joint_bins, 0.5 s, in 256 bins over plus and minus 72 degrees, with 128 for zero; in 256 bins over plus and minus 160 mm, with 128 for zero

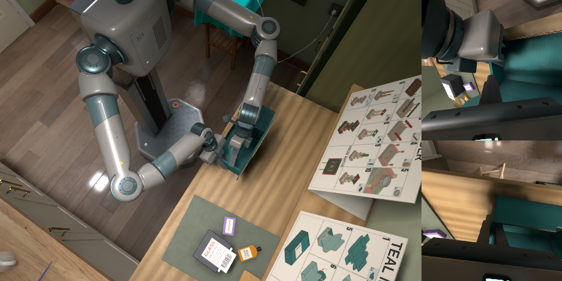R joints 69 44 -96 120 -142 77 -95, 589 -201 923, 47 -2 -88, 1 100 -2, 9. L joints 82 6 -99 83 -95 47 -103, 620 -196 992, 10 -53 -84, 2 85 -53, 0. Torso joints 825. Base. Camera 707 -497 2053, -20 30 -93, 85 52 -1

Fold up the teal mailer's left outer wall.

128 129 129 131 127 128 130 0 138 139 129 149 127 134 140 0 131 128 128 128
